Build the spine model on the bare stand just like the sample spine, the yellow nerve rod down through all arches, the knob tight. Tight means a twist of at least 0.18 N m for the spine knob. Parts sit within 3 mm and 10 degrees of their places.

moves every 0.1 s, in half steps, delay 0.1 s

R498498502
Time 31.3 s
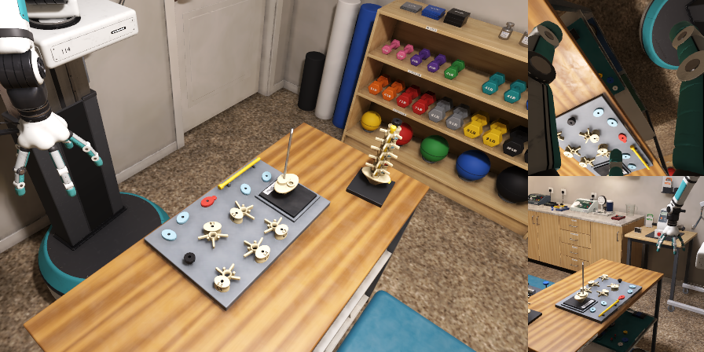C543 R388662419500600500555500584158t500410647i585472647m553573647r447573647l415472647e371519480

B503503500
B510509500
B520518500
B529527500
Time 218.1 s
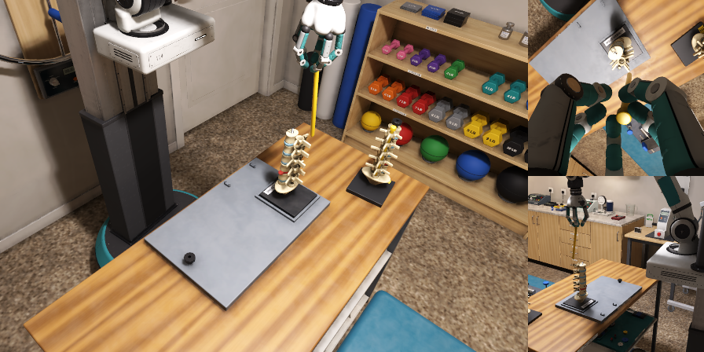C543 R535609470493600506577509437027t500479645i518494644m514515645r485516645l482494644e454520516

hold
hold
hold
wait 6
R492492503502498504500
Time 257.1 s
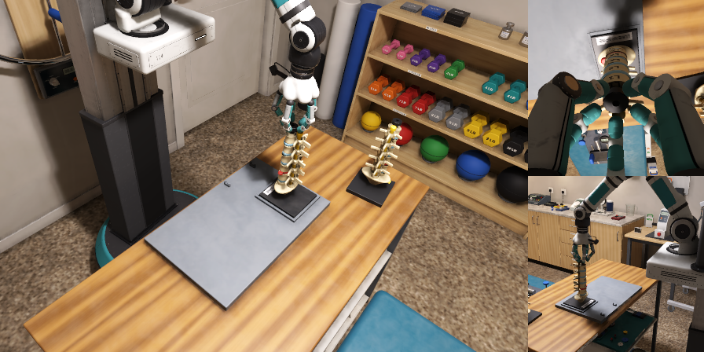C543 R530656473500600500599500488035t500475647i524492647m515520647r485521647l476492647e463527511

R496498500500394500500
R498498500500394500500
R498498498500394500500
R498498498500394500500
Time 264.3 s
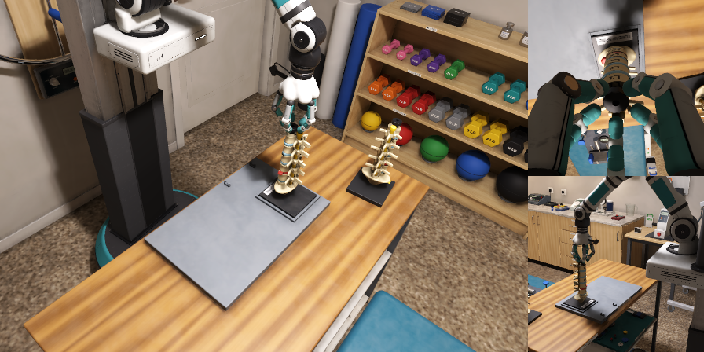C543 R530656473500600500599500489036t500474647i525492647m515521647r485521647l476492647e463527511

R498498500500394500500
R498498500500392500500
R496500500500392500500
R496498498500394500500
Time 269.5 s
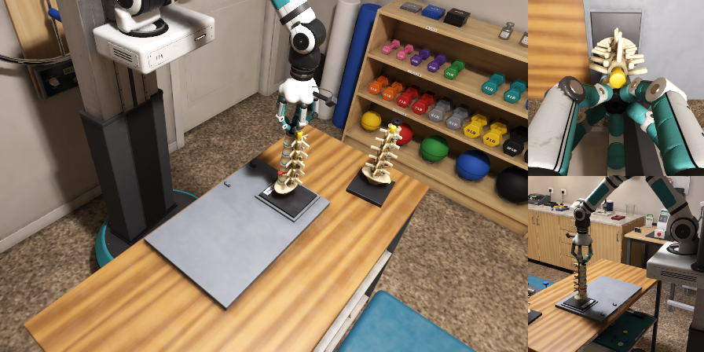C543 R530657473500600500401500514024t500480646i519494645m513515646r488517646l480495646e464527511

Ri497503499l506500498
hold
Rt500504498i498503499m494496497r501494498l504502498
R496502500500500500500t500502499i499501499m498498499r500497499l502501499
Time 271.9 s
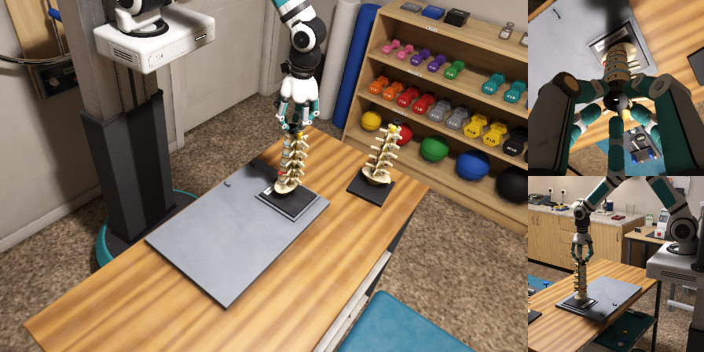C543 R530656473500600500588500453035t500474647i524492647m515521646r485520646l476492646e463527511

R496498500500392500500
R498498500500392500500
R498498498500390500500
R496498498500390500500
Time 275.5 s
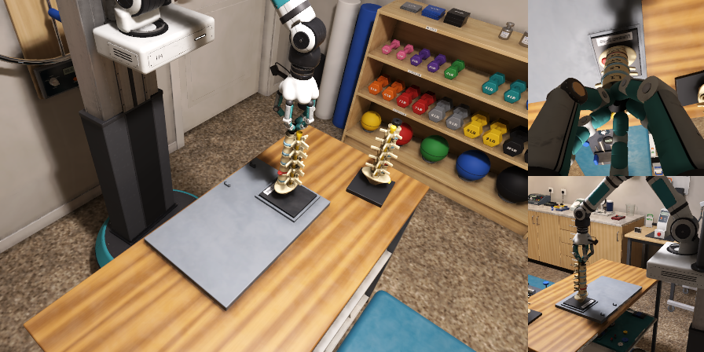C543 R530657473500600500597500475018t500486643i513486644m516509644r495517644l483501644e463527511

R498504500500478500500t500490501i505505498m497506499r495502499l497493499
R498500500500474500500t500479503i519500502m506518502r487513502l483491502
R496492498500476498500t500477504i523499503m508521503r485515503l480490503
R496474498500486498500t500483502i521499503m508518503r487513503l483492503
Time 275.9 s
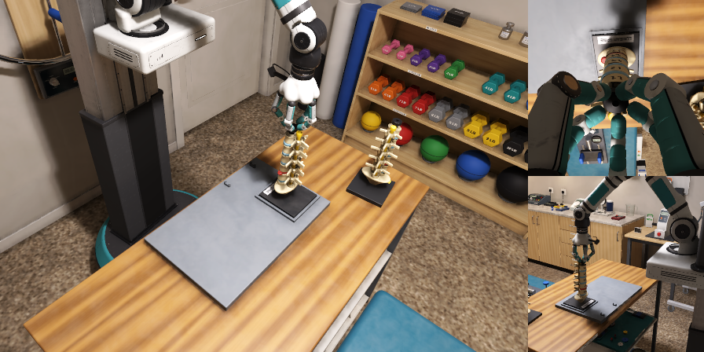C543 R530657473499600500599501489036t500472645i522489644m517518644r487522644l476494644e463527511

R494458501t500493500i511500501m504509501r493506501
R489446507t500498500i504501500l498498500
R479440514
R461448529
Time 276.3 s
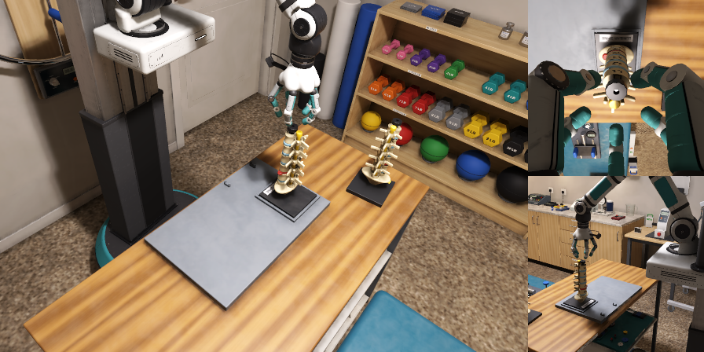C543 R529648474500600500600500493061t500461646i537488646m522531646r478531646l464488646e459524513

R441462545t500501500
R430472554
R430476554
R444482540
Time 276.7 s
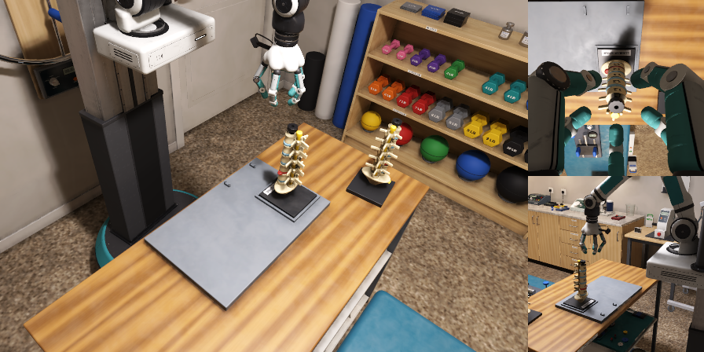C543 R517640483501600499600499493061t500462646i537488646m523531646r478531646l464488646e447516521

R463488526
R481494512
hold
hold
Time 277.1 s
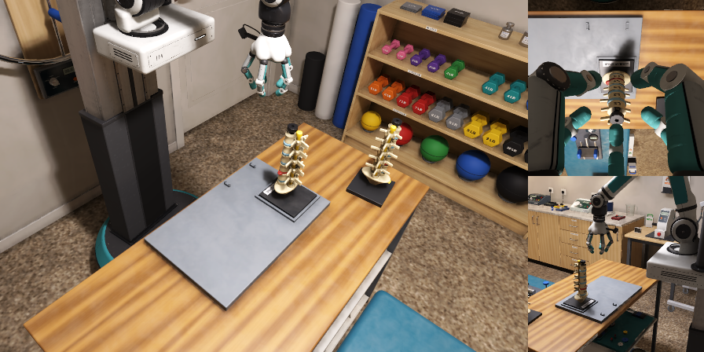C543 R510638489500600499600500493061t500462646i537488646m523531646r478531646l464488646e439513526

hold
hold
R494496499499510492500t500496500i503499500m502503500r498503500l497499500
R492496499498524482500t500493500i506498500m504505500r496505500l493498500
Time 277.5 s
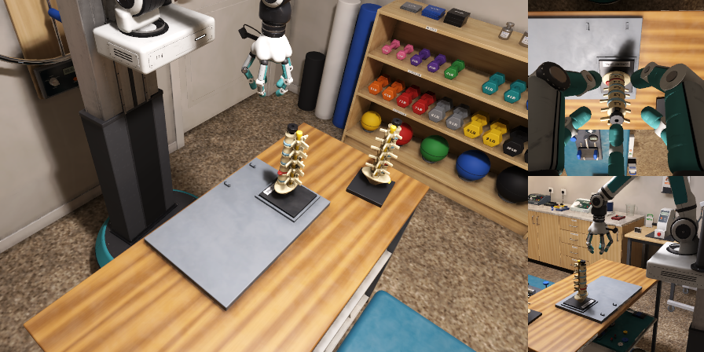C543 R511638489501600500600499493061t500462646i537488646m523531646r478531646l464488646e439513526

R490494501495538470500t500490500i509497500m506508500r494508500l490497500
R492492501490546463500t500489500i511496500m507509500r493509500l489496500
R494492501488548463500t500489500i512496500m507510500r493510500l489496500
R498494500486544467500t500489500i512496500m507510500r493510500l489496500
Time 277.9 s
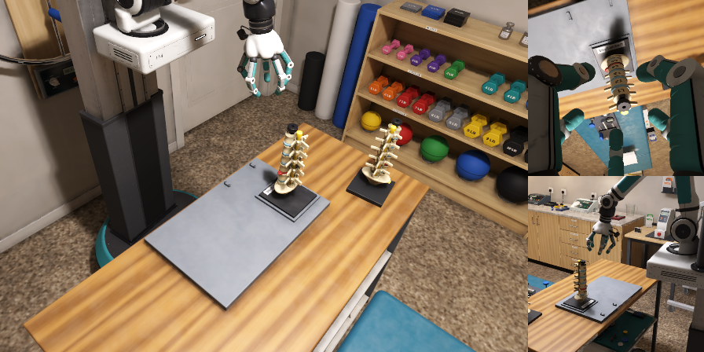C543 R510637488521597491591477465083t500451646i546485647m529540646r471540646l453485646e430510530

R500494498487538473500t500488500i512496500m507510500r493510500l489496500
R502496498488528479500t500490500i510497500m506508500r494508500l490497500
R502496498490522485500
R502496498493520489500
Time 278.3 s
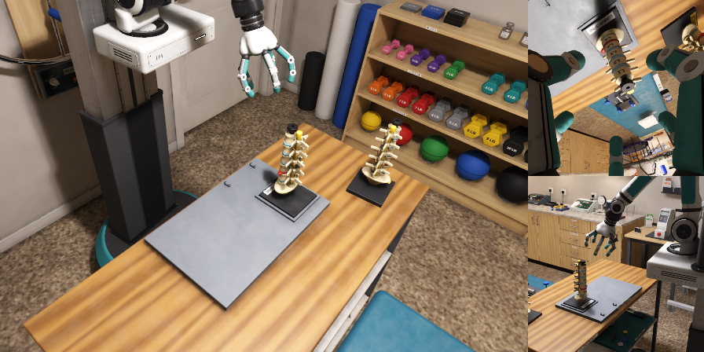C543 R511636488534591475574458448109t500437646i559481647m537550646r464550646l441481646e423509535

R500498498495512492500
hold
hold
hold
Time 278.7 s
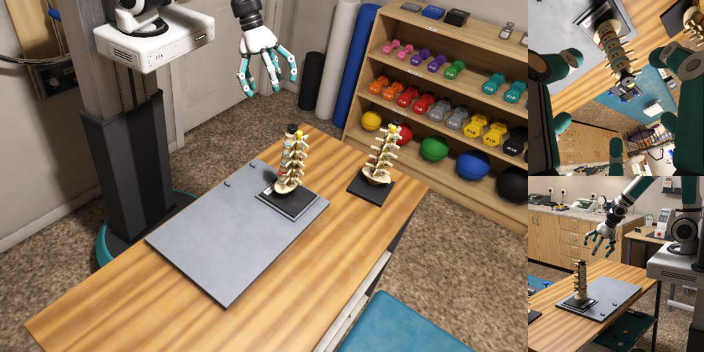C543 R511636488536588470568453444112t500436646i561480647m538552646r463552646l439480646e422509535

R498498498
hold
R498504498
R498514498e500516500
R498526498e498530500
R498536498e496540500
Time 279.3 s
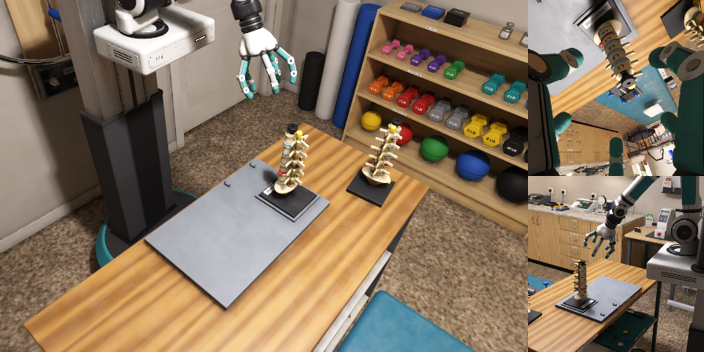C543 R511638488536588470568453444112t500436646i561480647m538552646r463552646l439480646e422510535

R498544498e502542500
R498552500e508544497
R498550500e508542497
R498544498e502542500
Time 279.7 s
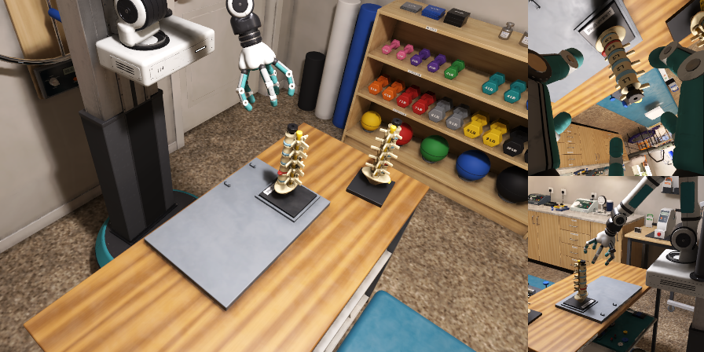C543 R511648488536588470568453444112t500436646i561480647m538552646r463552646l439480646e423519535

R498542498e500542500
R498540498e498542500
R498540500e498542500
R498542498e500542500
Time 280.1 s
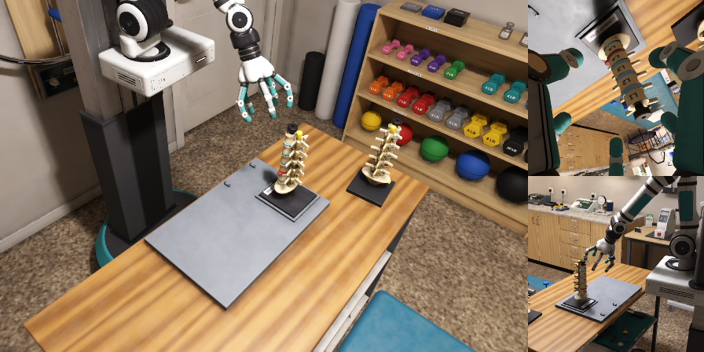C543 R511657488536588470568453444112t500436646i561480647m538552646r463552646l439480646e423528535

R498540498e498542500
R498540498e498542500
R498542500e500542500
R498540500e500542500
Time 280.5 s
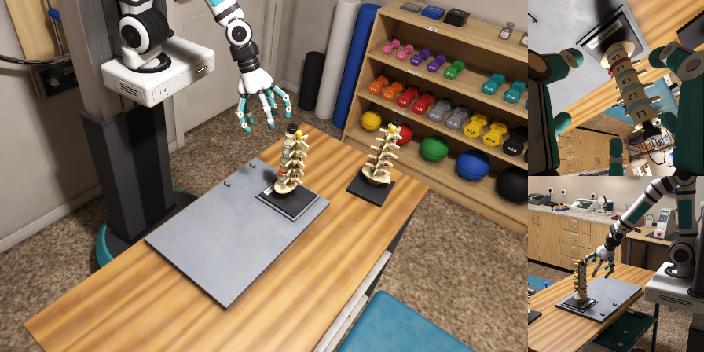C543 R511666487536588470568453444112t500436646i561480647m538552646r463552646l439480646e423537535

R498540498e498542500
R498540498e498542500
R496544498e500542500
R498540500e498542500
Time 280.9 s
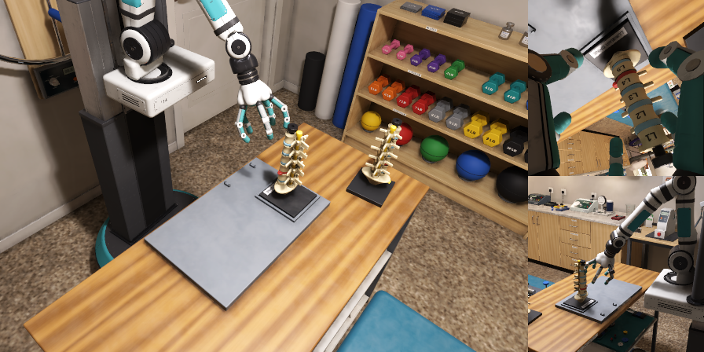C543 R511675488536588470568453444112t500436646i561480647m538552646r463552646l439480646e423547535

R498540500e500542500
R498538498e498542500
R498542498e500542500
R498538498e498542500
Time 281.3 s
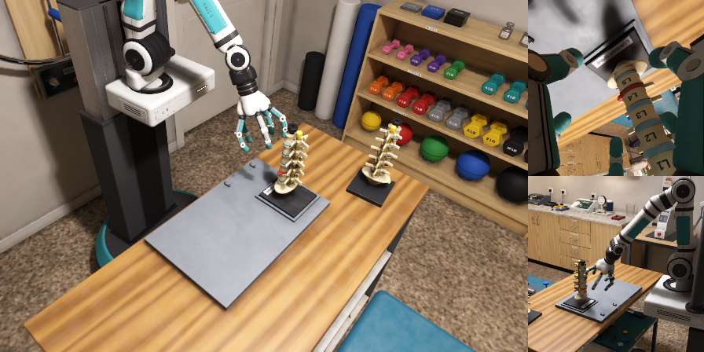C543 R511684488536588470568453444112t500436646i561480647m538552646r463552646l439480646e423555535

R498530500e492540503
R498520498e489532505
R498510500e494518503
hold
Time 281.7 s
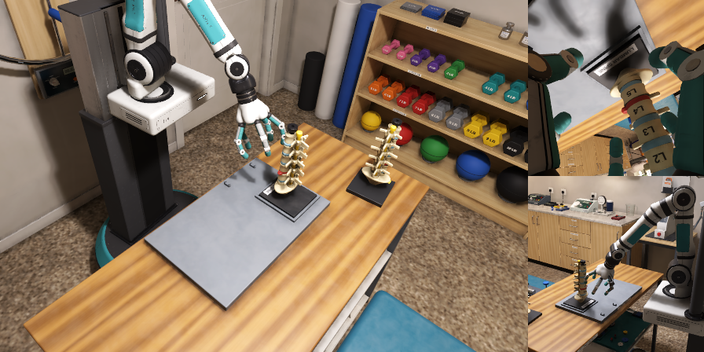C543 R511690488536588470568453444112t500436646i561480647m538552646r463552646l439480646e422564535

hold
hold
hold
R514500484
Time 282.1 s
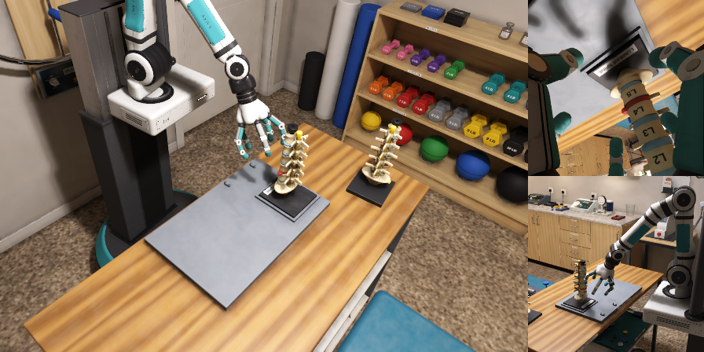C543 R511690488536588470568453444112t500436646i561480647m538552646r463552646l439480646e421564535

R531500472
R540502465
R541502467
R533500472
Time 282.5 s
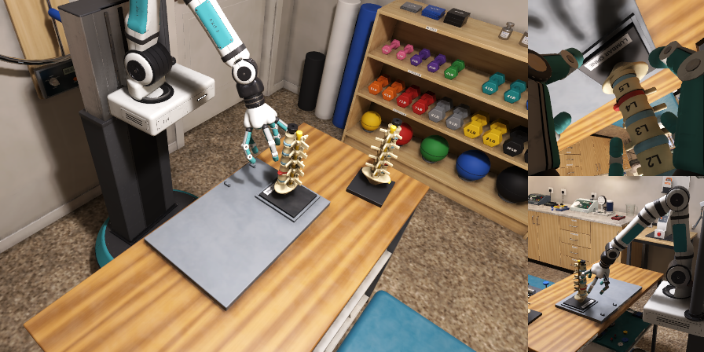C543 R518691482536588470568453444112t500436646i561480647m538552646r463552646l439480646e427565533

R524498479
R514498484
R511498489
R509498491
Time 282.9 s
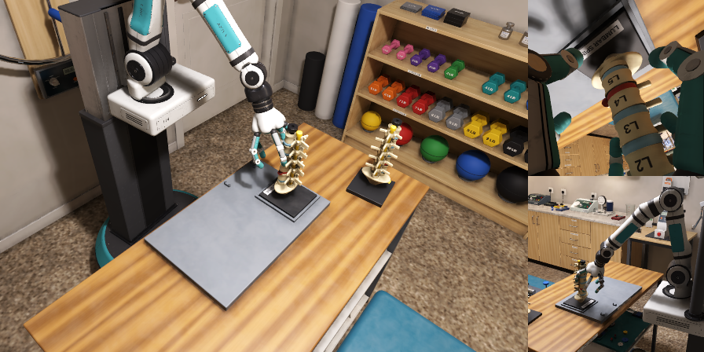C543 R523691478536589470568453444112t500436646i561480647m538552646r463551646l439480646e433566529

R509498491
Rr499505500
R504500496
Rr499508500
